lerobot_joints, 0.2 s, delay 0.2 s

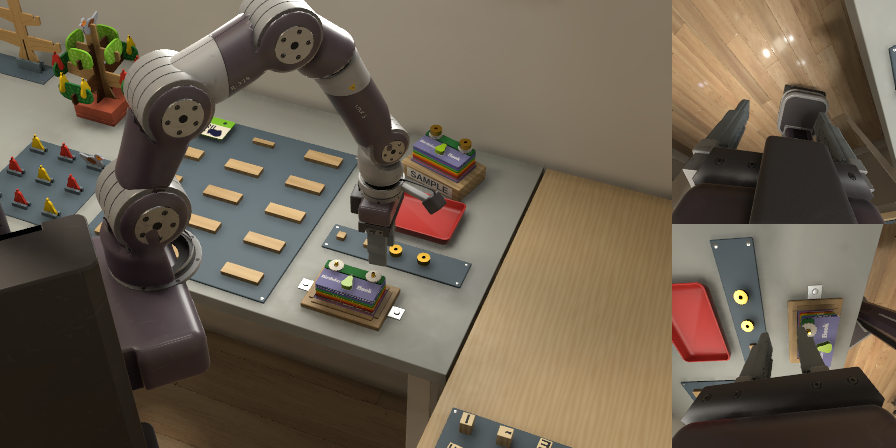R joints 84 21 38 96 0 25 -137, 98 -545 75, 0 0 -100, -80 61 0, 36. L joints 7 34 14 103 0 30 -7, 450 236 100, 0 0 -100, 0 -100 0, 94. Torso joints 731. Base. Camera -987 -96 1235, 69 -24 -69, -35 -94 -3
{"right_j1.pos": 84.0, "right_j2.pos": 21.3, "right_j3.pos": 37.5, "right_j4.pos": 96.3, "right_j5.pos": 0.0, "right_j6.pos": 24.8, "right_j7.pos": -136.7, "right_grip.pos": 39, "left_j1.pos": 6.9, "left_j2.pos": 34.0, "left_j3.pos": 13.7, "left_j4.pos": 102.8, "left_j5.pos": -0.1, "left_j6.pos": 29.6, "left_j7.pos": -6.9, "left_grip.pos": 100, "t1.pos": 730.9, "forward.pos": 0.0, "left.pos": 0.0, "turn_left.pos": 0.0}

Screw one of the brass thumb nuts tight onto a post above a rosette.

{"right_j1.pos": 78.7, "right_j2.pos": 31.3, "right_j3.pos": 34.5, "right_j4.pos": 85.6, "right_j5.pos": 0.4, "right_j6.pos": 28.0, "right_j7.pos": -145.1, "right_grip.pos": 39, "left_j1.pos": 7.0, "left_j2.pos": 34.0, "left_j3.pos": 13.7, "left_j4.pos": 102.8, "left_j5.pos": -0.1, "left_j6.pos": 29.6, "left_j7.pos": -6.9, "left_grip.pos": 100, "t1.pos": 730.9, "forward.pos": 0.0, "left.pos": 0.1, "turn_left.pos": 0.0}
